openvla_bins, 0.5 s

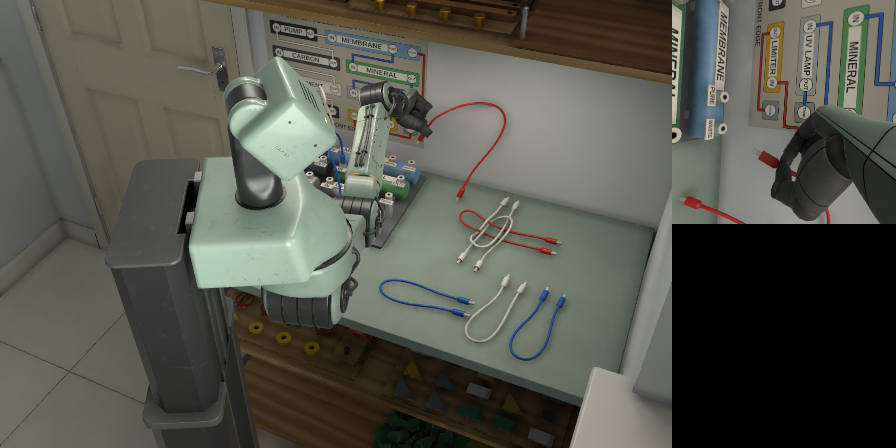R 242 -244 1894, 76 46 47, -12 -60 79, 0, tips 24 47 129, 25 63 131, 8 54 75, -14 52 67. Base. Camera 1249, -4 -76 -65

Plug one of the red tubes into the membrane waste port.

120 148 166 125 129 138 0 128 128 128 128 128 128 128 128 128 128 128 128 128 128 128
